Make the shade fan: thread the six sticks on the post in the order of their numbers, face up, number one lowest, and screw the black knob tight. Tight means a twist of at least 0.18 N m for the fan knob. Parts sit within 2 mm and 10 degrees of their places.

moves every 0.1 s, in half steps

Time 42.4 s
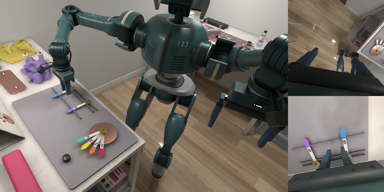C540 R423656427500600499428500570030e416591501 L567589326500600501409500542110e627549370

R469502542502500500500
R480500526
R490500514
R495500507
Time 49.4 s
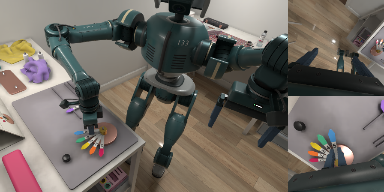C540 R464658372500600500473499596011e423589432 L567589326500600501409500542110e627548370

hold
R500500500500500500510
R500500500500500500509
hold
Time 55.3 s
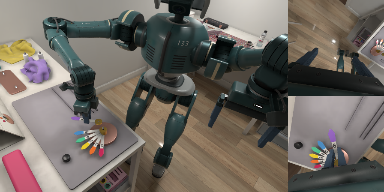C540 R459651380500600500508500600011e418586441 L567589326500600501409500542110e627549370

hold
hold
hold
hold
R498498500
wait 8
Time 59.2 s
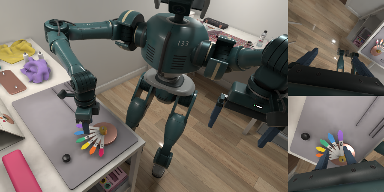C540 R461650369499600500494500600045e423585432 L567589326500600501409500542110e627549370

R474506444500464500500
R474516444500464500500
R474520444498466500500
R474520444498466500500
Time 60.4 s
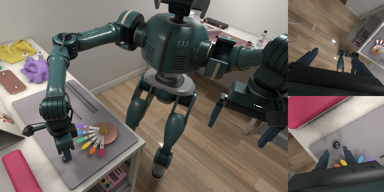C540 R449655344500600500449500586045e435590417 L567589326500600501409500542110e627549370

hold
hold
hold
R496518501
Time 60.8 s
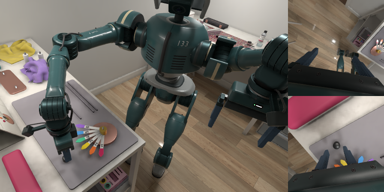C540 R449655344500600500449500586045e435591417 L567589326500600501409500542110e627549370

R490536500
R492542499
R498534498
R500520500
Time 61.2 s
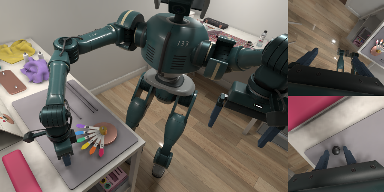C540 R447663344500600500449500586045e436594416 L567589326500600501409500542110e627549370

hold
R500500500
R500500500500500500460
R500500500500500500460
R500500500500500500460
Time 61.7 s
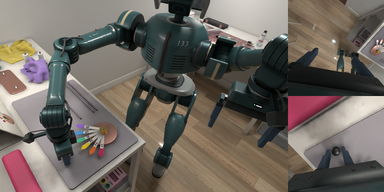C540 R447663344500600500449500586030e436595416 L567589326500600501409500542110e627549370

R500500500500500500465
R500500500
hold
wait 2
R500480500500496500500
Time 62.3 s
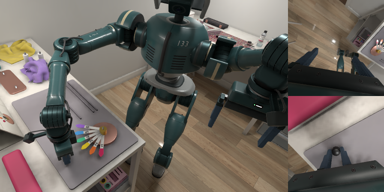C540 R447663344500600500449500586026e436595416 L567589326500600501409500542110e627549370

R500462500500490500500
R500454500500480500500
R503458504500470500500
R507460507500464500500
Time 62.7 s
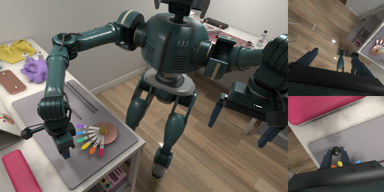C540 R448654344500600500435500576026e435591417 L567589326500600501409500542110e627549370

R510464510500462500500
R517472515500462500500
R524478520500464500500
R528486524500464500500
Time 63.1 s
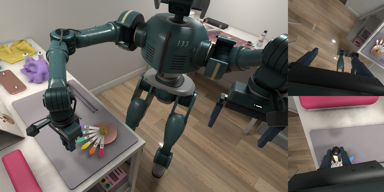C540 R451649347500600500419500559026e433588419 L567589326500600501409500542110e627549370

R531494525500464500500
R531500527502462500500e491490510
R531502527502462500500
R531500525500464500500
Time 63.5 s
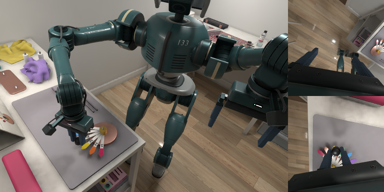C540 R458648353500600500405500532026e431586421 L567589326500600501409500542110e627548370

R531502527500464500500
R531502527500464500500
R531502527500464500500
R531502525500464500500
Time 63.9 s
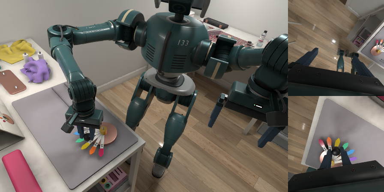C540 R465649358500600500400500506026e429586423 L567589326500600501409500542110e627548370

R531500525500462500500
R531502525502462500500
R531502527502466500500
R531502525500474500500
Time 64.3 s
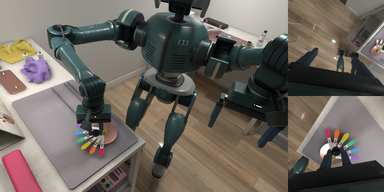C540 R471649364500600500402500480026e429586424 L567589326500600501409500542110e627548370

R526500522500484500500
R515500514500492500500
hold
R500500500
hold
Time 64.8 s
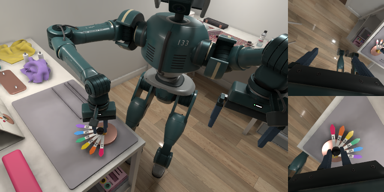C540 R474649366500600500403500475026e428586424 L567589326500600501409500542110e627548370

hold
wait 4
R504500524
R506502546
R504504546
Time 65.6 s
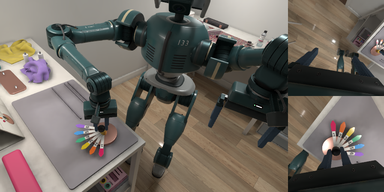C540 R475649370500600500403500475026e426586426 L567589326500600501409500542110e627548370

R503506530
R502506512
R501506504
R500506500
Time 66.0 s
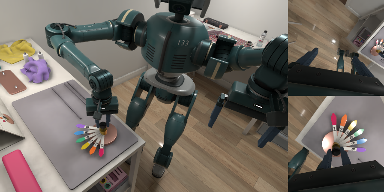C540 R475650374500600500403500475026e425587428 L567589326500600501409500542110e627548370

R500508500
R500508500
R500508500
hold
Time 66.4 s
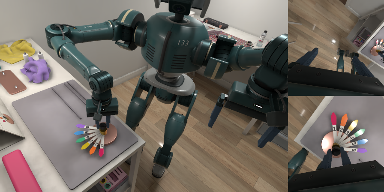C540 R475652374500600500403500475026e425587428 L567589326500600501409500542110e627548370

hold
hold
R500504500
R500508500500508500500
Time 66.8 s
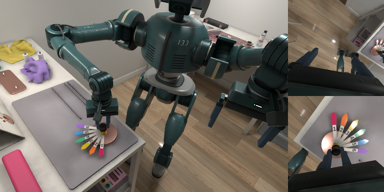C540 R475652374500600500403500476026e425588428 L567589326500600501409500542110e627548370

R500508500500546500500
R500504500500588500500e500498500
R500504500500610500500
R500504500500616500500
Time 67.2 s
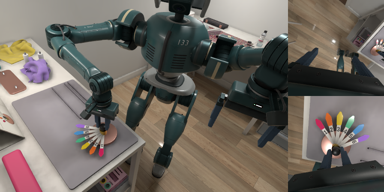C540 R475653374499600500406499535026e425588428 L567589326500600501409500542110e627548370

R500504500500616500500
R500504500500616500500e500500500
R500502500500616500500
R500502500500618500500
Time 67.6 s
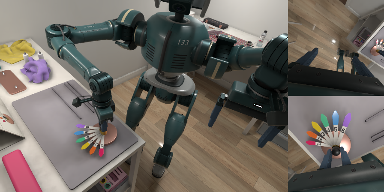C540 R475653374499600500463500593026e425588428 L567589326500600501409500542110e627548370

R500502500500618498500
R500502500500616498500e498498502
R500502500500616500500
R500502500500616500500
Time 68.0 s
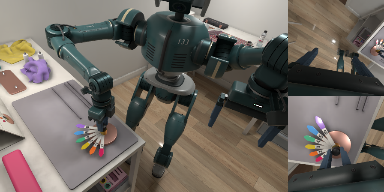C540 R475653375500600500544500590026e425588429 L567589326500600501409500542110e628547370

R500502498500616500500
R500502498500616500500
R500502498500616500500e502498498 Le498500500
R500502498500616500500
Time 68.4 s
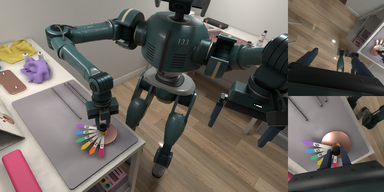C540 R475653375499600500596501529026e425588429 L567589327500600501409500542110e628548370

R500502498500614500500
R500502498500614500500
R500502498500616500500
R500502498500616498500e500498500 Le498500500
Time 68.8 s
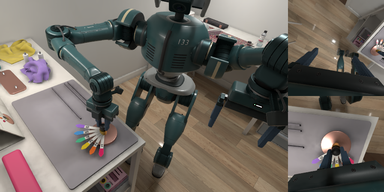C540 R475653375499600500586501449026e425589428 L567589326500600501409500542110e628548370

R500502498500616500500
R500502498500616500500
R500502498500616500500
R500502498500616500500
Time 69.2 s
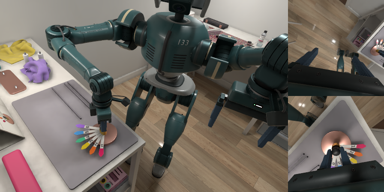C540 R476653375500600500521500402026e425589428 L567589326500600501409500542110e627548370

R500502498500616500500
R500502498500608500510
R500502498500570500500e498498500
hold
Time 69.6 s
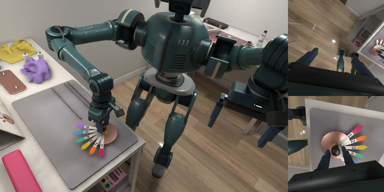C540 R475653374500600500460500408036e425589428 L567589326500600501409500542110e627548370

hold
R500500500500492500500
R500500500500456500500
R500500500500416500500
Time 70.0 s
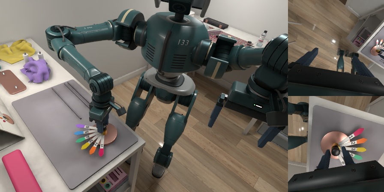C540 R475653374500600500479500402036e425589428 L567589326500600501409500542110e627548370

R500500502500396500500
R500500502500392500500
R500500500500390500500e500494500 Le498500500
R500500500500390500500
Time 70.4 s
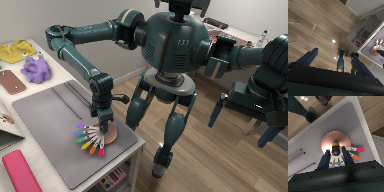C540 R476653374500600500554500416036e425589428 L567589326500600501409500542110e627548370

R500498500500390500500
R498498500500390500500
R498500500500390500500
R498502500498392500500e497496505
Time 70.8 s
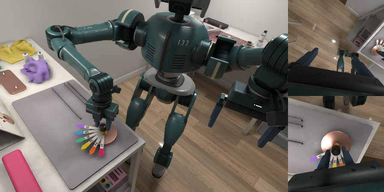C540 R475653375499600501598501479036e425589428 L567589326500600501409500542110e627548370

R500500500498392500500
R500500500500390500500
R500500500500390500500
R500500500500390500500
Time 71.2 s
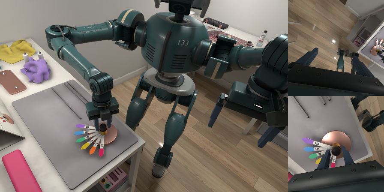C540 R475653375500600500584500554036e425588428 L567589326500600501409500542110e627548370

R500500500500390500500
R500500500500390500500e500494500
R500500498500392500500
R500500498500392500500
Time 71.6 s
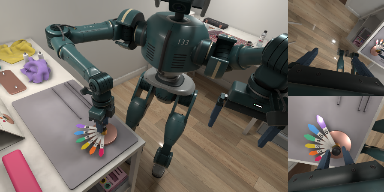C540 R475653374500600500531500595036e425588428 L567589326500600501409500542110e627547370

R500502500500390500500
R500500500500390500500
R500500500500390500500
R500500500500392500500e502494500 Le498500500
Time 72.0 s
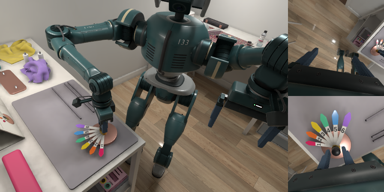C540 R475653374500600500446500584036e425588428 L567589326500600501409500542110e627547370

R500500500500392500500
R500498500500390500500
R500498500500390500500
R500500500500390500500
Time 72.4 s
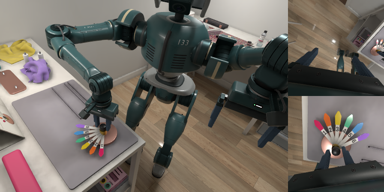C540 R475653374500600500402500521036e425588428 L567589326500600501409500542110e627547370

R500502500500390500500
R500500500500398500500e500496500
R500500500500434500500 Le500506498
hold
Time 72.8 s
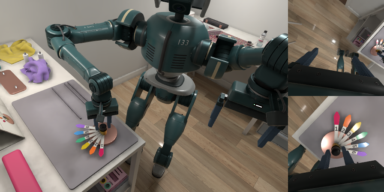C540 R475653374500600500407500464036e425588428 L567589327500600501409500542110e627548370

R500500500500496500500
R500498500500500500463
R500500500
hold
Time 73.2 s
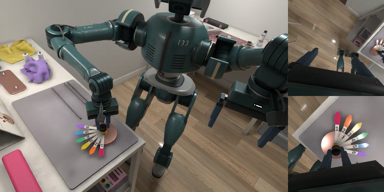C540 R475653374500600501407500463026e425588428 L567589326500600501409500542110e627548370

hold
hold
hold
R500502498500544500500
R500502498500588500500
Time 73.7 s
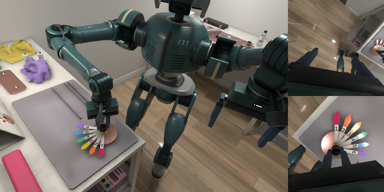C540 R475653374500600501404500473025e425588428 L567589326500600501409500542110e627548370

R500502498500608500500e500498500
R500502498500610500500
R500502498500612500500
R500502498500612500500
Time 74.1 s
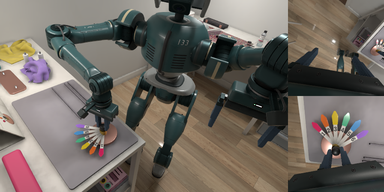C540 R475653374500600500413500549025e425588428 L567589327500600501409500542110e627548370

R500502500500610500500
R500502500500610500500e498496502
R500502500500610500500
R500502500500610500500
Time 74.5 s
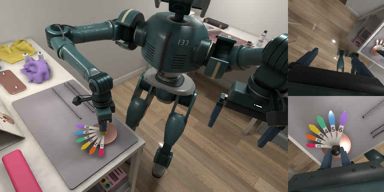C540 R475653374500600500473500596025e425588428 L567589326500600501409500542110e627548370

R500502500500610500500
R500502500500610500500
R500502500500610500500
R500502500500610500500e498496502
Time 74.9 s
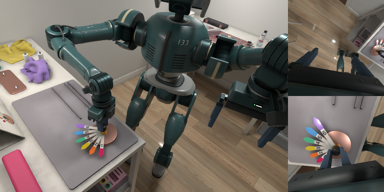C540 R475653375500600500549500587025e425589429 L567589326500600501409500542110e627548370

R500502500500610500500
R500502500500610500500
R500502500500610500500
R500502500500610500500
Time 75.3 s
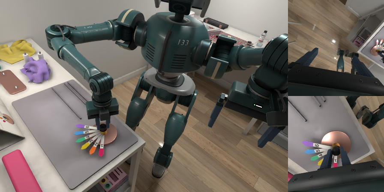C540 R475653375499600500593501536025e425588428 L567589326500600501409500542110e627548370

R500502500500610500500
R500502500500608498500e500498500
R500502500500608498500
R500502500500610498500
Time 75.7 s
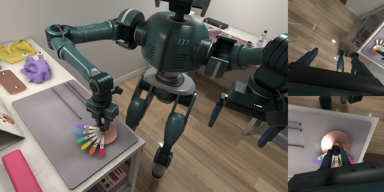C540 R475653375499600500587500451025e425588428 L567589326500600501409500542110e628547370

R500502500502610500500
R500502500502610498500
R500502500500610498500e498500500
R500502498500610500500
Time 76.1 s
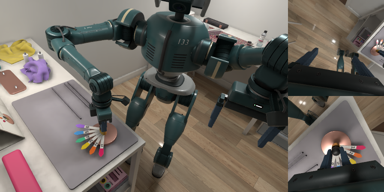C540 R475653375500600500527500404025e425589428 L567589326500600501409500542110e628548370

R500502498500610500500
R500502498500604500511
R500502500500566500500
R500500500500526500500
